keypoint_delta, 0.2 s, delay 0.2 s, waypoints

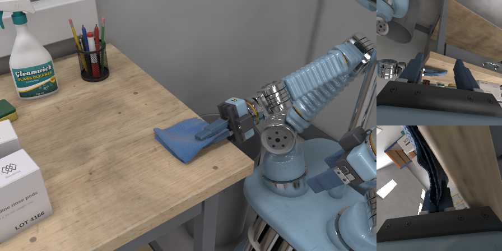R 37 601 708, -81 12 -58, 31 92 -24, 8. L 257 539 541, -44 81 37, -64 0 -77, 64. Camera 1529, 0 62 78, 100 -1 0

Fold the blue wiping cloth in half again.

R501495499497492502502508498 L499500500501500501502500501
